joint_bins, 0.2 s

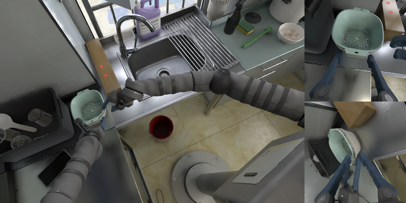R joints 73 -13 -78 53 -140 63 -91, 651 275 922, 40 48 -78, -50 -60 -63, 30. L joints -66 127 26 99 -154 17 -98, 644 384 866, 65 -14 -74, -21 -98 0, 86. Camera 241 254 1701, 36 -20 -91, -59 -81 -5

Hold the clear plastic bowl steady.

128 128 128 128 128 128 128 62 128 128 128 128 128 128 128 125
